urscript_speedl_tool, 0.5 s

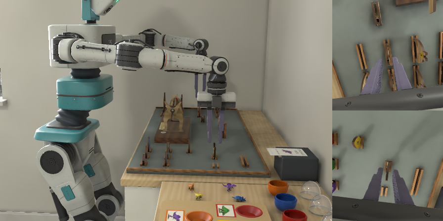R 174 385 1356, 0 100 0, 100 0 -8, 24. L 178 347 2050, 0 100 -1, -100 0 7, 24. Base. Camera 466, 0 20 98, 100 -1 0

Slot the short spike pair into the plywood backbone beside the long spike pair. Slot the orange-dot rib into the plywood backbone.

speedl(in_tool([0.001, 0.001, 0.038, 0.00, 0.00, -0.02]), a=5) # right
rq_move(206) # right
speedl(in_tool([0.000, 0.003, 0.037, 0.00, -0.02, 0.00]), a=5) # left
rq_move(206) # left
set_base([0.000, 0.000, 0.000])
